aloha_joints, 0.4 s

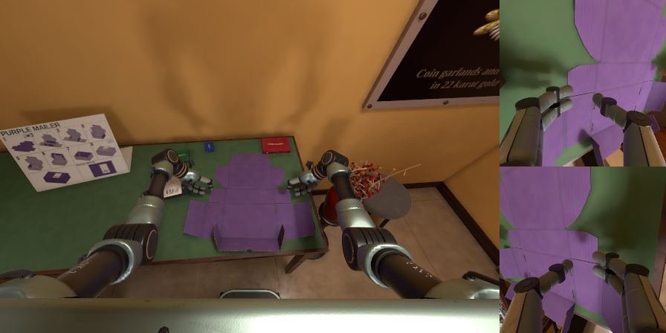R joints 27 7 57 34 -86 84, 555 -194 73, 1 47 -88, -1 -88 -47, 28, tips 0 -23 145, 12 22 147, -12 22 147. L joints 28 7 55 35 -86 82, 559 194 74, 0 -47 -88, -1 -88 47, 28, tips 0 23 145, 12 -22 146, -12 -22 146. Torso joints 883. Base. Head 0 53. Camera 127 0 817, 60 0 -80, 0 -100 0
[0.497, 0.128, 0.957, 0.604, -1.504, 1.437, 0.22, 0.000, 0.023, 0.145, 0.012, -0.022, 0.146, -0.012, -0.022, 0.146, 0.469, 0.127, 0.998, 0.602, -1.504, 1.468, 0.22, 0.000, -0.023, 0.145, 0.012, 0.022, 0.147, -0.012, 0.022, 0.147, 0.883, 0.000, 0.000, 0.000, 0.001, 0.924]

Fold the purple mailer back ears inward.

[0.449, 0.132, 1.028, 0.612, -1.519, 1.461, 0.23, 0.000, 0.023, 0.145, 0.012, -0.022, 0.146, -0.012, -0.022, 0.147, 0.430, 0.131, 1.057, 0.607, -1.520, 1.482, 0.23, 0.000, -0.024, 0.145, 0.012, 0.022, 0.146, -0.012, 0.022, 0.147, 0.883, 0.008, 0.002, -0.004, 0.001, 0.924]
